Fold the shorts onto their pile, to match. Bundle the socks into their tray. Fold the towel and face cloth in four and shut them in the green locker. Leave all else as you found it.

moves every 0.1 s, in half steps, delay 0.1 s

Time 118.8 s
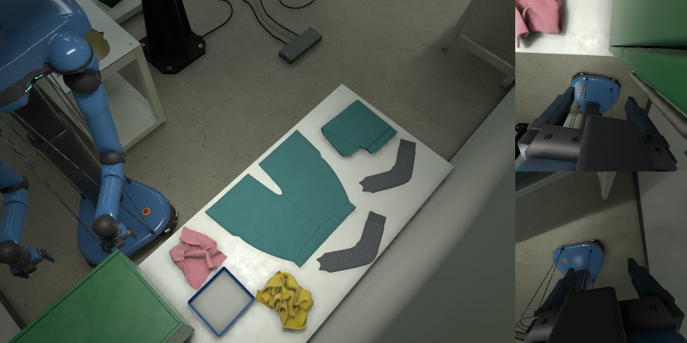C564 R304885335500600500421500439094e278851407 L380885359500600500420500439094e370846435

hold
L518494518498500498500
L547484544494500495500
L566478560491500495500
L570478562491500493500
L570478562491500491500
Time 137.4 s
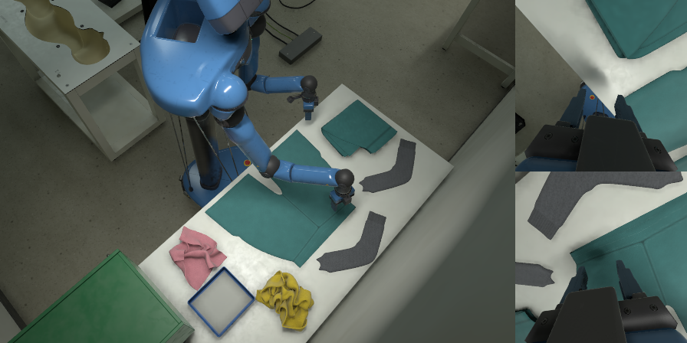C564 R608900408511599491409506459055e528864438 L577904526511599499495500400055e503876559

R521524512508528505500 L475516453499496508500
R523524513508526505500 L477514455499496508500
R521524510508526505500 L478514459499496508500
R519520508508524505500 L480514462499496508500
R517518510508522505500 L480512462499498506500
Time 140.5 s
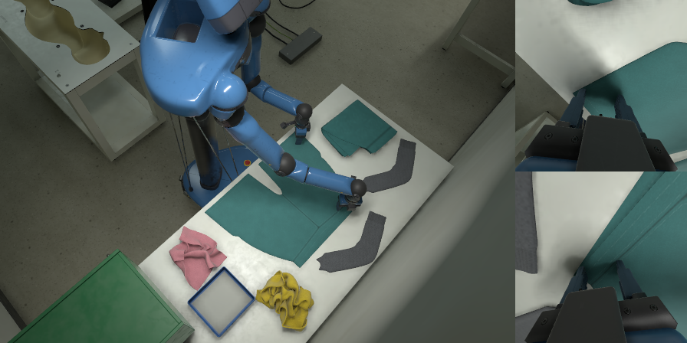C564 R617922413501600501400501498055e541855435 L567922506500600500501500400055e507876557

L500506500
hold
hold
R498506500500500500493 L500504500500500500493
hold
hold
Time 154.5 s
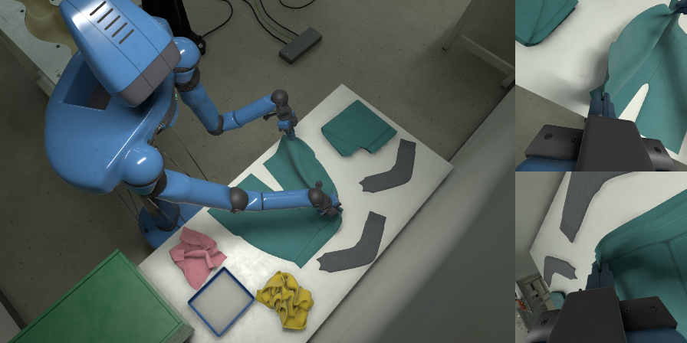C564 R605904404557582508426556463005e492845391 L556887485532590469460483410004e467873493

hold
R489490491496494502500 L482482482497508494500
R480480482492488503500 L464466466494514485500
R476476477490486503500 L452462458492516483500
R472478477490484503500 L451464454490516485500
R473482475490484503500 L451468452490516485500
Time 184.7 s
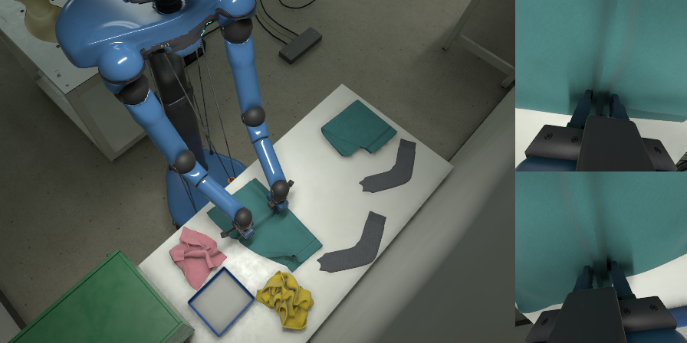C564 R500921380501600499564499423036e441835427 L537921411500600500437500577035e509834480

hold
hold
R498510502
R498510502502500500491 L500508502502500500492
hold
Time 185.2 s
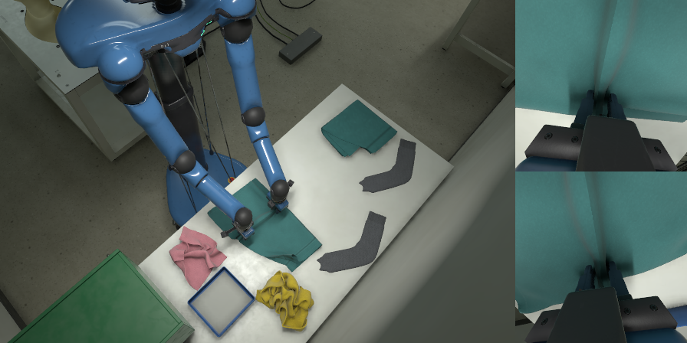C564 R500921380500600499564499423022e441835427 L537921411500600500437500577021e509834480

R498508502500500500492 L500508502500500500492
hold
R498510502502500502492 L500508504502500500492
hold
R496510502500500502494 L500510502502500500494
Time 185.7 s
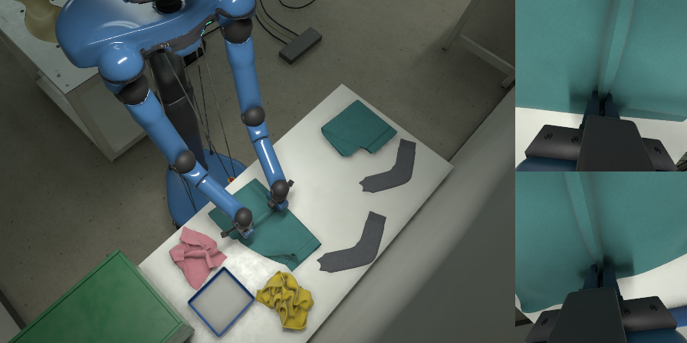C564 R500921380500600500564500423013e442835426 L537921411500600500437500577012e509834480

R496510502500500500494 L500508502500500500494
R496510502502500500495 L500508502500500500494
R496508502502500502495
R496510502500500502495
L500508502
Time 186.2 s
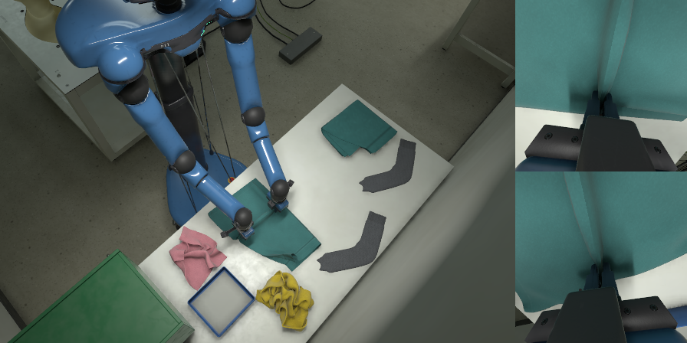C564 R500921380501600499564499423008e441835427 L537921411500600500437500577011e509834480

hold
R496508502
L500508502
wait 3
R498490502 L500488502
R498472500 L502470500
R500460498 L502460498
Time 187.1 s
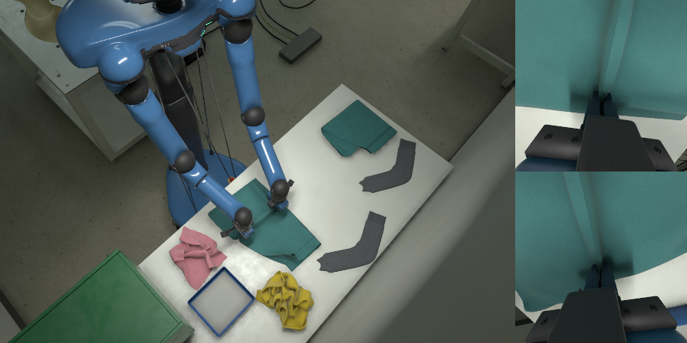C564 R500919380500600499564499423008e440836428 L537918411500600500437500577008e508835482

R500452500 L502454498498500498500
R500448500498502498500 L502450500
R500446498 L502446498496500498500
R502444498496500498500 L502442496496500496500
R502440496494500495500 L502440496494500495500
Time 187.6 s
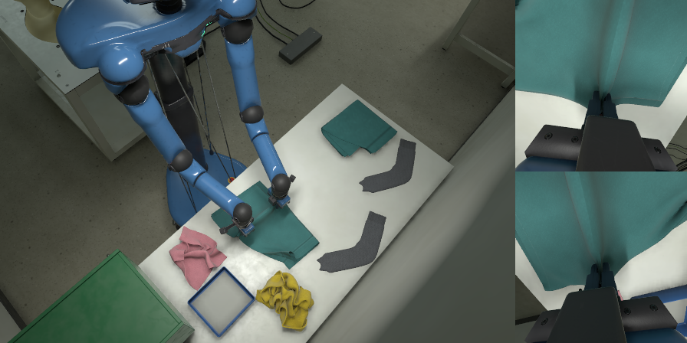C564 R500904379502600498564497423008e437838430 L538903410502600497437504577008e507837486

R503436494494500495500 L505436494494500495500
R505432494492500495500 L504434496494500495500
R504430496492500495500 L502430496494500495500
R505428494492500495500 L502428496493500493500
R505428492493500493500 L505428492491500493500
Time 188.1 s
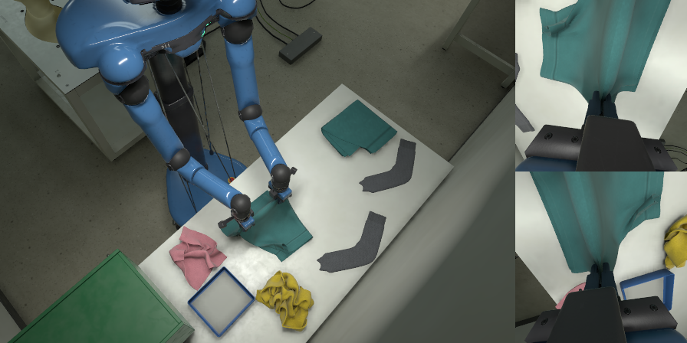C564 R501885378507599491563488423008e435839432 L539884409508599490437512577008e505838488

R507428493491500493500 L507430491491500493500
R507430491489500491500 L509430491491500491500
R509432489489500491500 L509430489489500491500
R509436489489500491500 L509434489489500491500
R509438489489500491500 L509438489489500491500
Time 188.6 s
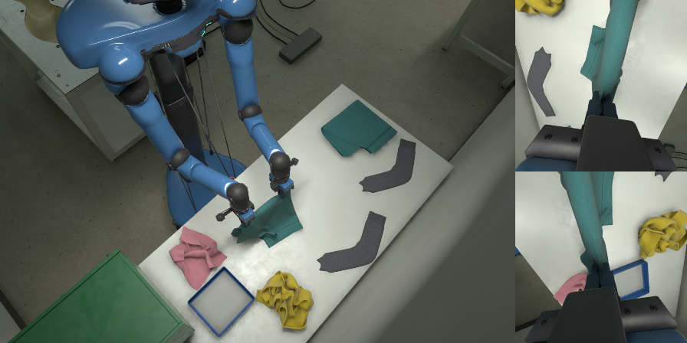C564 R504866375516597481562476425008e436839432 L541865406516597481439525575008e506838487

R509442489489500491500 L509442489491500491500
R509444489491500493500 L509446489491500491500
R510448487491500493500 L509450489491500493500
R510452487491502493500 L509452489491500493500
R509454489491502493500 L509454489491500493500
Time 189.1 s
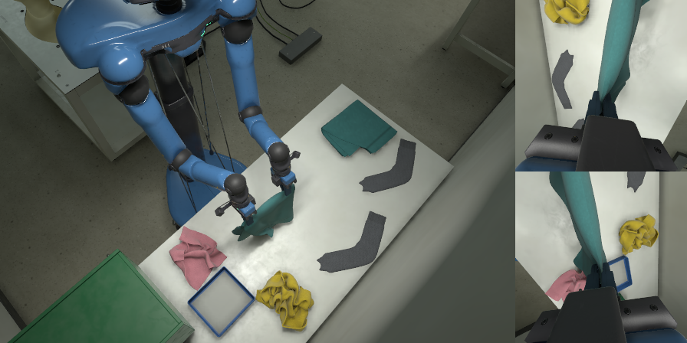C564 R506851372522593472559464428008e439837430 L544850403523593472441536572008e506836484

R509458491493500493500 L507458491493500493500
R504474496 L505474494
hold
R500500500498500500500
hold
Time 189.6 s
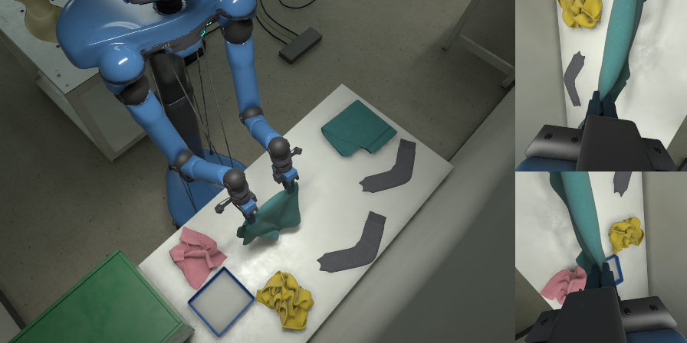C564 R508845370525592469558460429008e440836429 L545845401526592469442540571008e507835482

hold
hold
hold
R498498500
R496498500 L498498500
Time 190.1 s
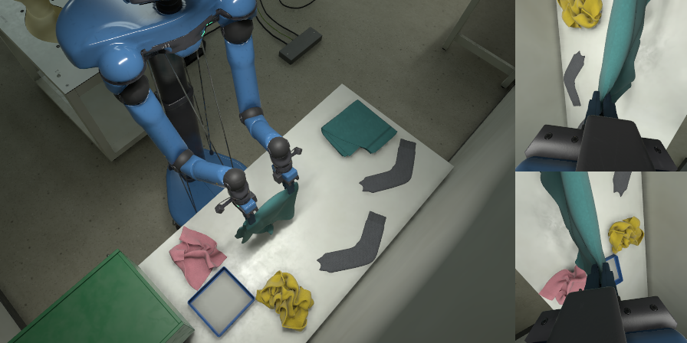C564 R508845370525592469558460429008e440836429 L545845401526592469442540571008e507835482

hold
hold
R500498502
hold
L500498502
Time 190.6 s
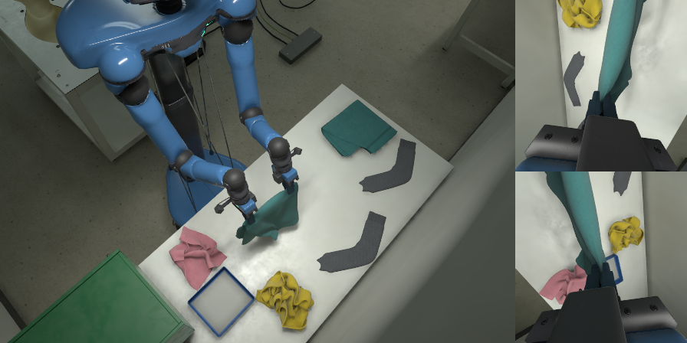C564 R507845370525592469558460429008e440836429 L545845401526592469442540571008e507835482

hold
hold
hold
B500501500
B499505500
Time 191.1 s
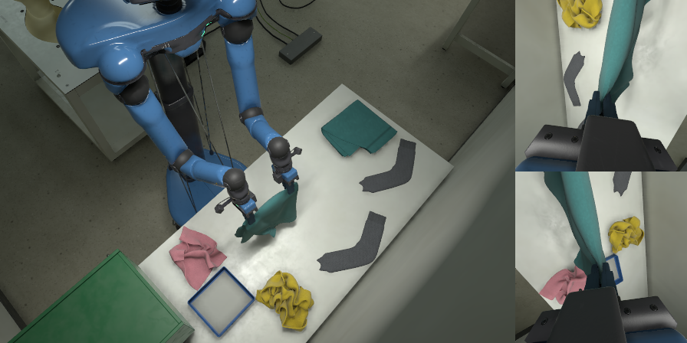C564 R507845370525592469558460429008e440836429 L545845401526592469442540571008e507835482

B498509500
B498514501
B497518501
B496523501
B495527502
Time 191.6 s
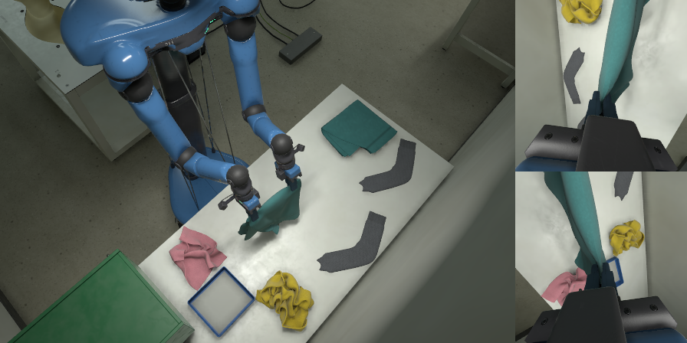C564 R512845376525592469558460429008e446836435 L550845407526592469442540571008e513835488

B495530502
L500498502498500500500 B495533502
B494537502
B493541502
L502498504 B492544502
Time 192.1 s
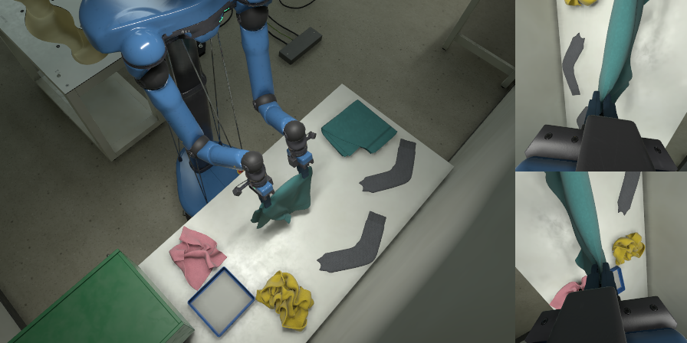C564 R527845392526592469559460430008e460836450 L565845423526591469441540570008e526836504

B492547503
B492550503
B491552503
B491553503
B491555503
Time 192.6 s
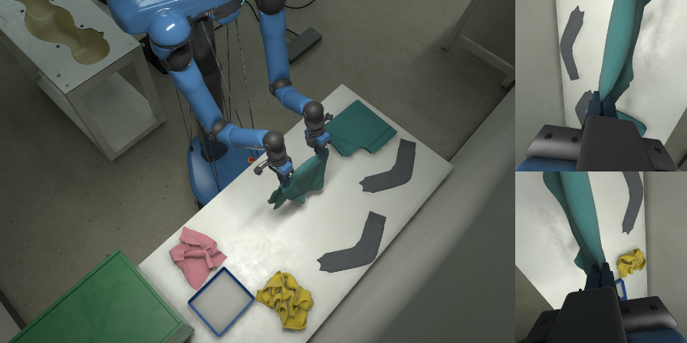C564 R545845413526592469560460430008e479836472 L582845444526591469441540570008e544836527

B491556503
B490558503
B490558504
B490558504
B490559503
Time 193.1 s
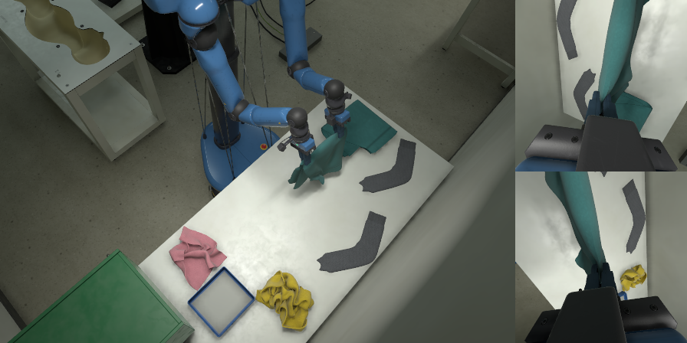C564 R568845438526592470561460431008e501836497 L604845470527591470440540569008e565836552

B490558503
B490557504
B490556504
B491555503
B491554503
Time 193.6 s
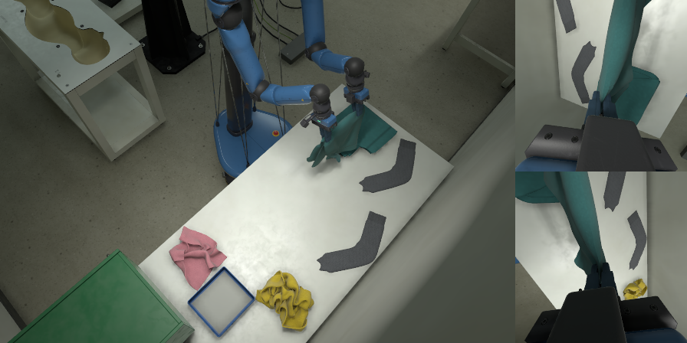C564 R590845465526592470561460432008e522836522 L626845497527591470439540568008e586836578

B491552503
B491549503
B492546502
B493544502
B493541502
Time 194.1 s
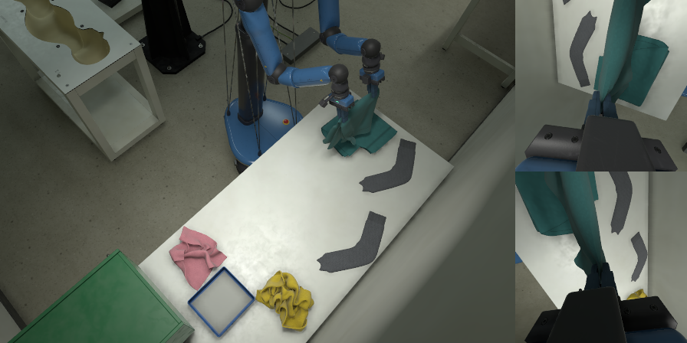C564 R610845490527592470562460433008e540836544 L646845522527591470438541567008e603836601

B494537502
B495533502
B495530502
B495527502
B496522502
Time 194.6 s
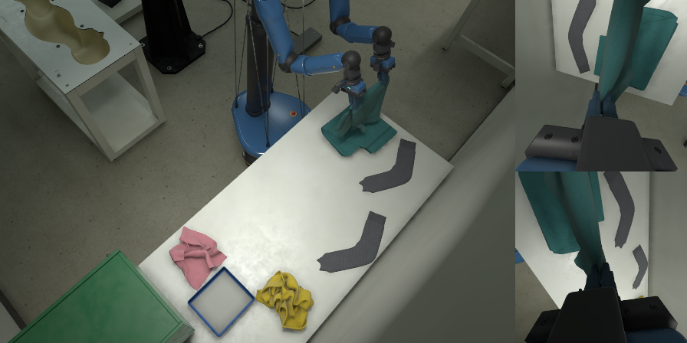C564 R622845503527592471563460433008e552836558 L657845537527591470438540567008e614836616

B497518501
B498514500
B499509500
B499504501
hold
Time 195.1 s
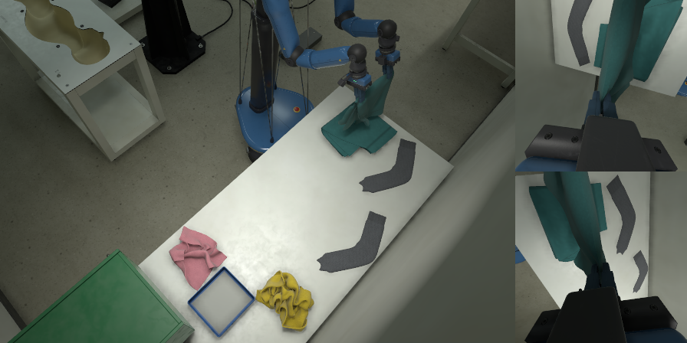C564 R627845510527592471563460433008e556836564 L663845543528591470437541567008e618836621

hold
hold
hold
hold
hold
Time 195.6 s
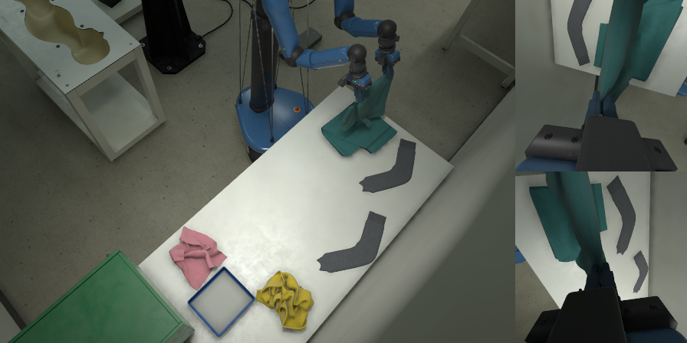C564 R627845510527592471563460433008e556836563 L662845543528591471437540567008e618836621

hold
hold
hold
hold
hold
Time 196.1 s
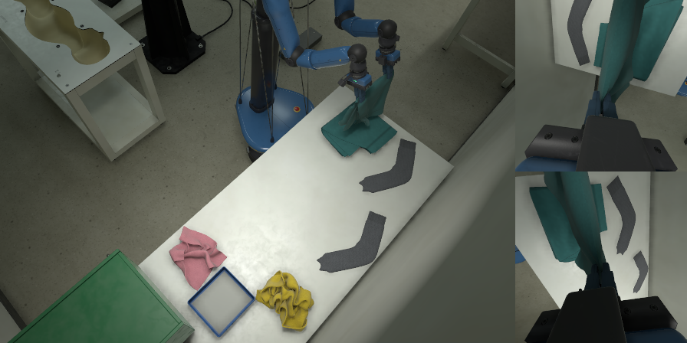C564 R627845510527592471563460433008e556836564 L662845543528591471437540567008e618836621

hold
hold
hold
R506498483 L506498483
R514498465 L514498465
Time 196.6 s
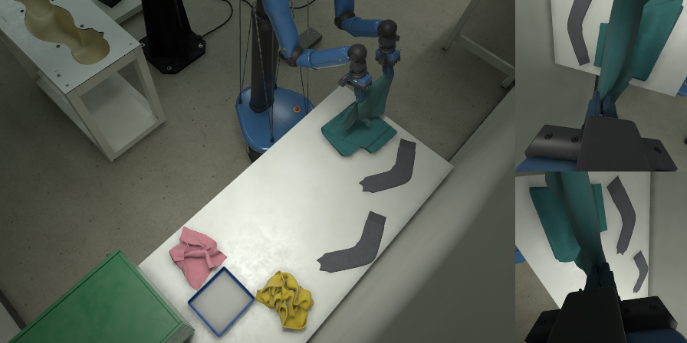C564 R627845510527592471563460433008e556836563 L662845543528591471437540567008e619835620

R521500456498500498500 L519500456498500498500
R523500452 L524500450
R526498449498500498500 L526500449
R528498447496500498500 L528498447498500500500
R532498447 L532498445496500498500
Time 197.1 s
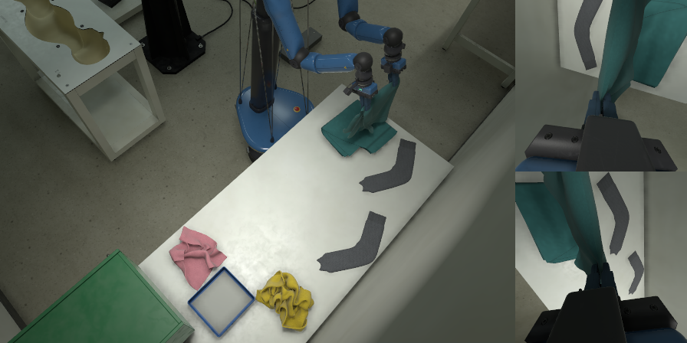C564 R634845495528591470562459434008e562831555 L670845528528591470438541567008e623828610

R536498446496502498500 L536500446
R540500446496502496500 L540502446496500498500
R542502448 L542502448496500498500
R542506452496500496500 L544504453496500498500
R541508456 L541508454494500495500
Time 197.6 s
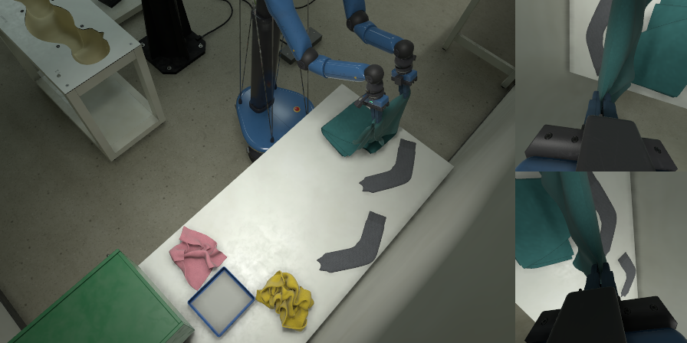C564 R644846481530590468561456434008e570822547 L680846514530590468438543566008e630818600

R536510462496500496500 L537510460
R532510465494500495500 L534510466496500498500
R532512469 L532510469494500497500
R527510475 L527510473
R516506486498498498500 L516506484498500498500
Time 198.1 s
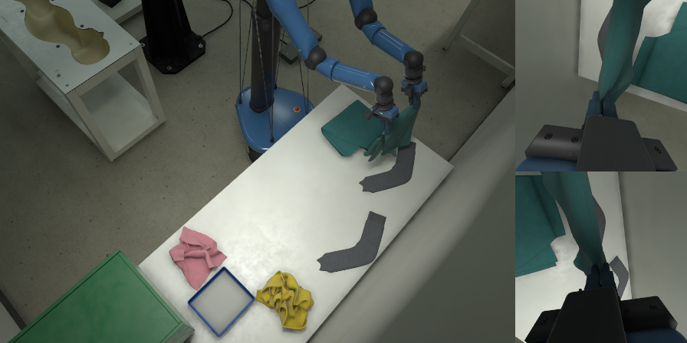C564 R655850470532588465560453435008e576814541 L690850503532588465440547564008e635809594

L504500496
hold
hold
hold
R500498502
